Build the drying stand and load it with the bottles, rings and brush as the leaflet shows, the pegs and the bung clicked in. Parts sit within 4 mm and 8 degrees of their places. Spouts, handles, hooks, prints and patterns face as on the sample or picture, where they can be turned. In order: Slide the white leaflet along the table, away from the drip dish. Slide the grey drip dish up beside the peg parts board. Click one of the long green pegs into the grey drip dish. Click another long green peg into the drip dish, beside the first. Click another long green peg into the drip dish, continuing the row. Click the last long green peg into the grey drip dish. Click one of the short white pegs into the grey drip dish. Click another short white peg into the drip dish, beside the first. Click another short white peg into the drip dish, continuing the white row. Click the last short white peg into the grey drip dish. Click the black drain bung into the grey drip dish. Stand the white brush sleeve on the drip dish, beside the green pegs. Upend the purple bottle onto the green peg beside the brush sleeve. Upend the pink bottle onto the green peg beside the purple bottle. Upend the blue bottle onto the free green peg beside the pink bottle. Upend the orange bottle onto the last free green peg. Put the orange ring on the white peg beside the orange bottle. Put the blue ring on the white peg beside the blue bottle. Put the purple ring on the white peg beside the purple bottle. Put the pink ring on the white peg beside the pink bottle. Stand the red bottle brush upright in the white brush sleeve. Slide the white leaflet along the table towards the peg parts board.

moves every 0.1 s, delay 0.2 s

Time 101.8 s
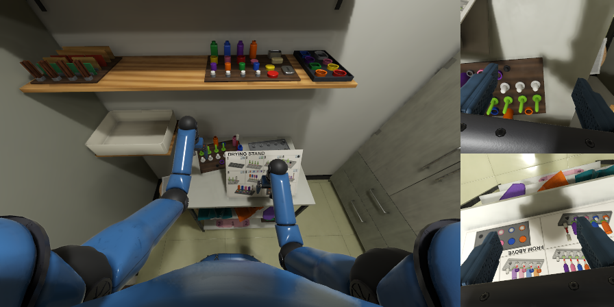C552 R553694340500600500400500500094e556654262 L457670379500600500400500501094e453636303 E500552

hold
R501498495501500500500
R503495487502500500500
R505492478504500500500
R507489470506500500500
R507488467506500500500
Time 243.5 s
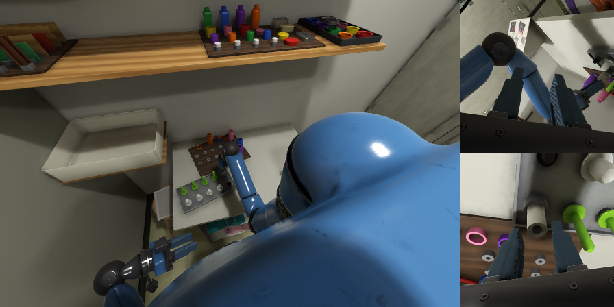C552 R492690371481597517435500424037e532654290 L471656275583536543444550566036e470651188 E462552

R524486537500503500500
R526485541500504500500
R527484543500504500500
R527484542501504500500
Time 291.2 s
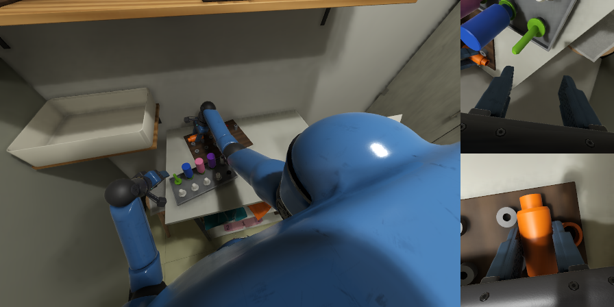C552 R449672415457590499455480587039e508620343 L429647330500580560424539448058e446651236 E462552

R509476496503499499500 L498516470499499503500
R507474493506498498500 L497520462499499504500
R504477486509496495500 L497523458498498505500
R499480481513495493500 L497525457498498505500
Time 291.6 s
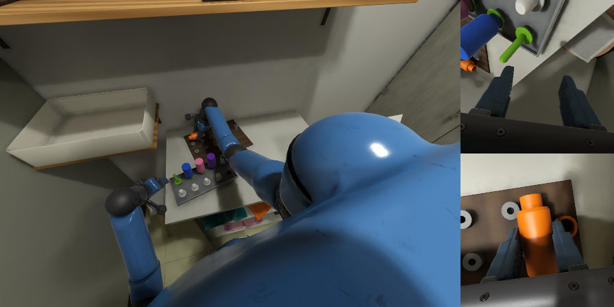C552 R452666414457590501455478587039e509622341 L429651322497580559423536447058e448653227 E462552

R496484478515495492500 L496525456498498505500
R495486476515494492500 L496524456498498505500
R495488474514494491500 L497524457498498505500
R494490473514494490500 L497524457498498505500
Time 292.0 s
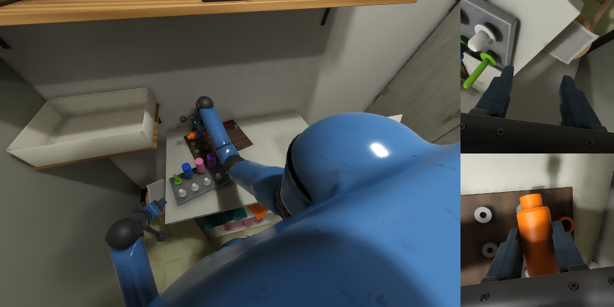C552 R453657407465593515447467578039e508631332 L427662304489581557422529444058e455655205 E462552

R494491472515494490500 L497524457498498505500
R494491471514495490500 L497524458498498505500
R493491471514495490500 L497522462498499505500
R493491471514494489500 L497518467498499504500
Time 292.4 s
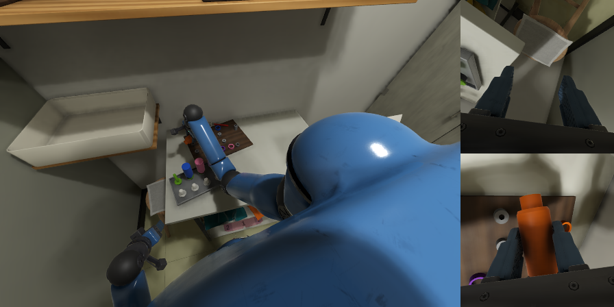C552 R450652395476591534435459564039e506638319 L426673284482582554422521442058e464650182 E462552

R494492471513495489500 L498513475499499503500
R494492471513495489500 L499509484499499502500
R493492471513495488500 L500505492
R493492471513496488500 L500502497
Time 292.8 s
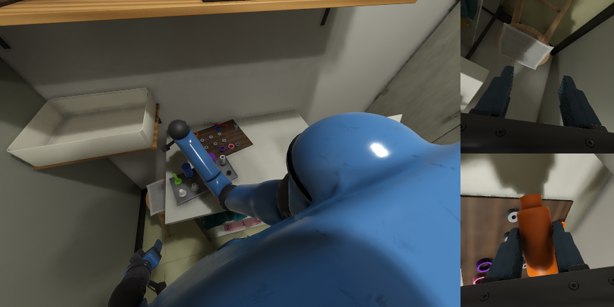C552 R447648382487585551424459549039e504643307 L424681270476582552421515440058e473642168 E462552

R493491471512496488500
R493491470512496487500
R494491471512496487500
R494492471512496487500
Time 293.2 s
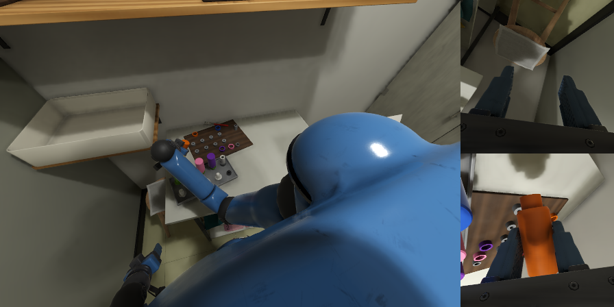C552 R444644368498574567413465536039e503646297 L424682268475582551422514439058e475641166 E462552

R494491472512497486500
R494491473512498486500
R494492475511498486500
R495493476511498487500
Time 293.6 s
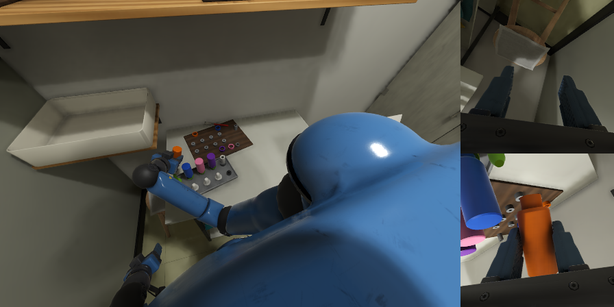C552 R442640355507560580406478525039e502647288 L424682268475582551422514439058e475641166 E462552

R496495480510498489500
R497499485507499490500
R498504491505499493500
R499508495503499496500
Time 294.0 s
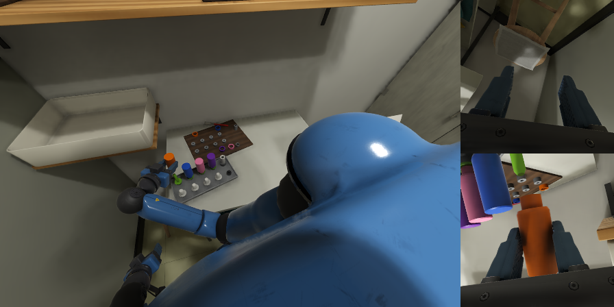C552 R439637345515543589402494520039e501648282 L424682268475582551422514439058e475641166 E462552

R500507497
hold
hold
hold
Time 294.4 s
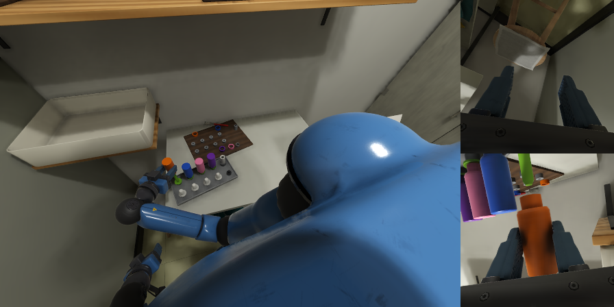C552 R439639342517537591402500518039e502648280 L424682268475582551422514439058e475641166 E462552

R499509501
R499519501499501500500
R500524500
R501525499
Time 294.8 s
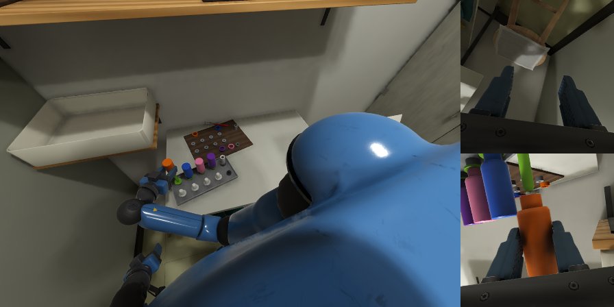C552 R439642342517538591402500519039e503648280 L424682268475582551422514439058e475641166 E462552

R501526499
R500525500
R500522500
R500518500500500500514
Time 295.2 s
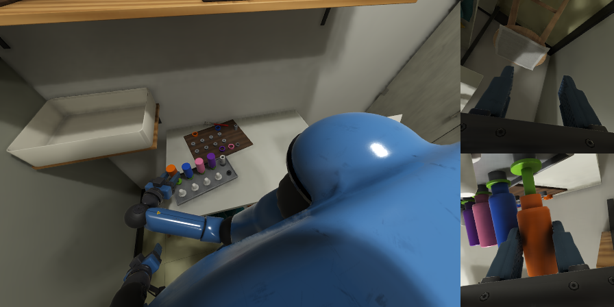C552 R439654342518538591402500519039e505649280 L424682268475582551422514439058e475641166 E462552

R500510500
hold
hold
hold
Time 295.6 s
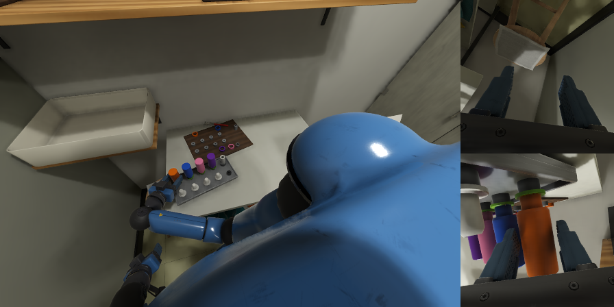C552 R439660342518538591402500519053e507650280 L424682268475582551422514439058e475641166 E462552

hold
R499492495
R498483489
R497478487
R498477489499499500500
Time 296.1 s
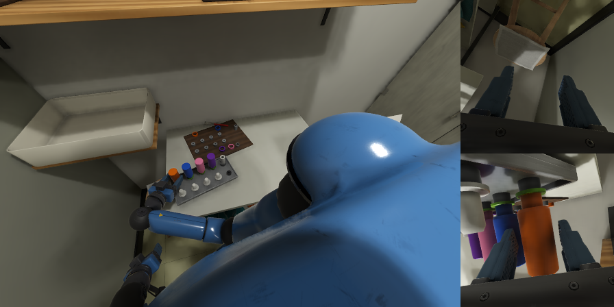C552 R439659341518538591402500519053e506650280 L424682268475582551422514439058e475641166 E462552

R499474497498497500500
R501472508496495499496
R504473522494494498500
R507477533492492497500
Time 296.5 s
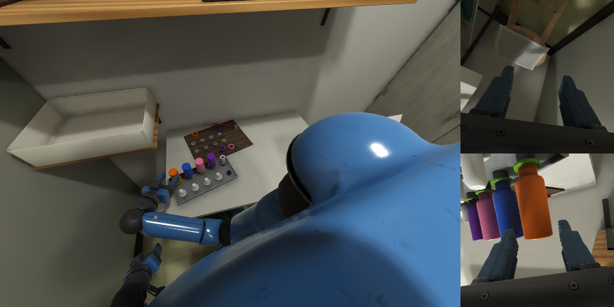C552 R438648337516540590401500517053e505649279 L424682268475582551422514439058e475641166 E462552

R510487540491492498500
R511497544490492499500
R512505546490493498500
R512509546490493499500
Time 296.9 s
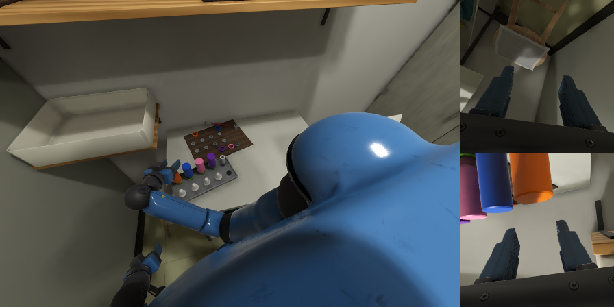C552 R440639350507550586400505506049e504649284 L424682268475582551422514439058e475641166 E462552

R510511546491494499500
R509512546491494499500
R508513546491494498500
R507513546491493498500
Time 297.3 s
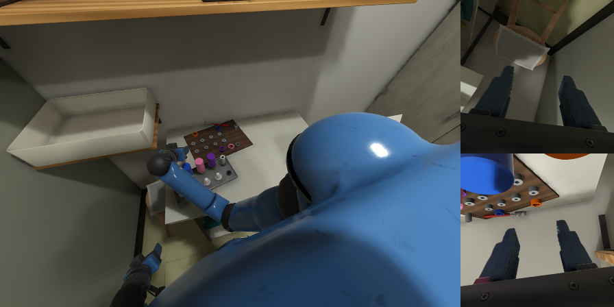C552 R445642371500563578400507494049e506648293 L424682268475582551422514439058e475641166 E462552

R505513546491493498500
R503513547491493498500
R501513547491492499500
R499513546491490500500
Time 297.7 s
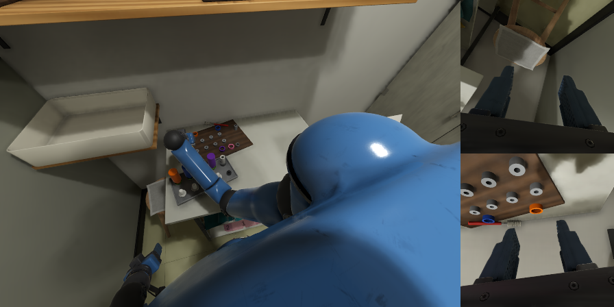C552 R448648392495573568402509483049e504644306 L424682268475582551422514439058e475641166 E462552

R497514545491489500500
R495516543491489501500
R494518537492490502500
R494519530494492502500
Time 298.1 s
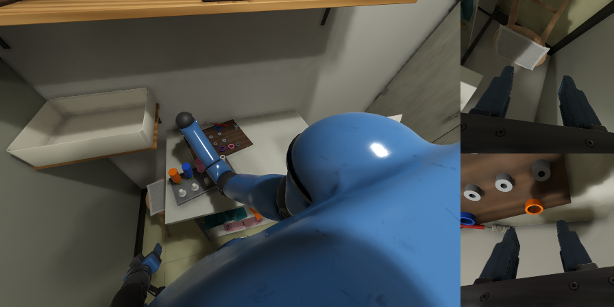C552 R448654413486582556406506468049e502635321 L424682268475582551422514439058e475641166 E462552

R496518518496495501500
R497515508498497501500
R498509502
hold
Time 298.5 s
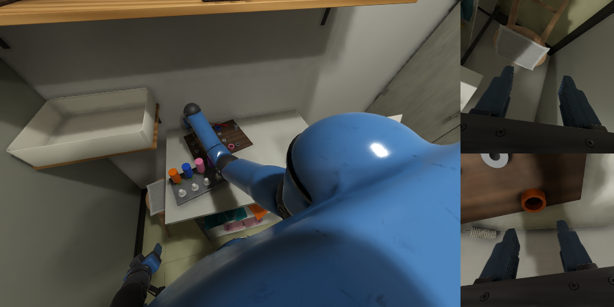C552 R446662426479587545410501456049e501626333 L424682268475582551422514439058e475641166 E462552

hold
R500511499
R500521498
R500522498
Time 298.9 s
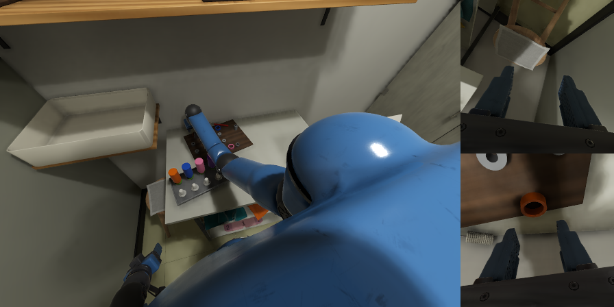C552 R446665427477587545411500455049e502625334 L424682268475582551422514439058e475641166 E462552

R500517499
R500510499
hold
hold
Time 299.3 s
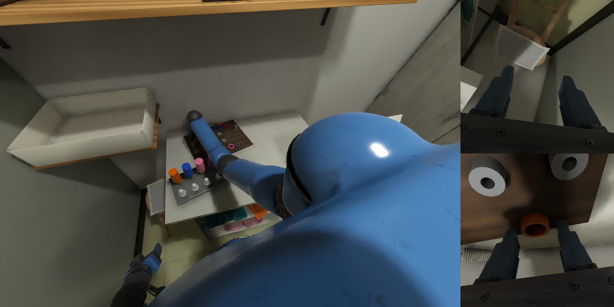C552 R446673426477587545411500455049e502627333 L424682268475582551422514439058e475641166 E462552

R500499500500500500481
hold
hold
hold
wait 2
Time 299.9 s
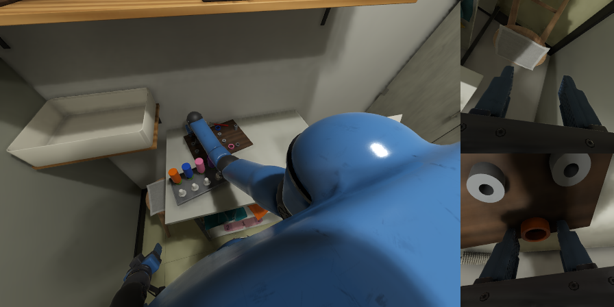C552 R446674426477587545411500455049e502627333 L424682268475582551422514439058e475641166 E462552

hold
hold
R500490499500500500493
R501480497500499500504
R502474486500498501500
